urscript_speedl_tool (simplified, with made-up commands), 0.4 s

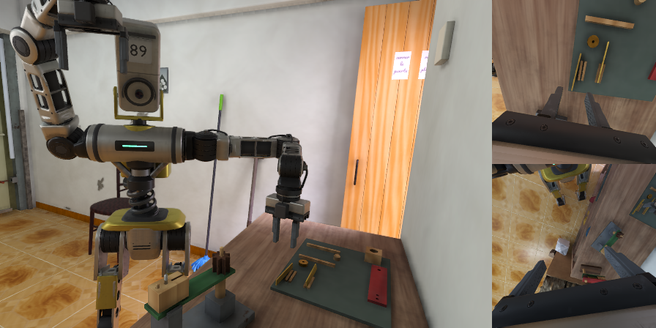R -337 -100 602, 0 100 0, 99 0 16, 110. L 123 324 685, -1 100 0, 84 0 -55, 42. Base. Camera 1311, 1 17 99, 100 -5 0

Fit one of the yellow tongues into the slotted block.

right: speedl(in_tool([0.000, 0.000, 0.000, 0.00, 0.00, 0.00]), a=5)
right: rq_move(0)
left: speedl(in_tool([0.005, 0.001, 0.143, 0.00, 0.00, 0.00]), a=5)
left: rq_move(158)
set_base([0.000, 0.000, 0.000])
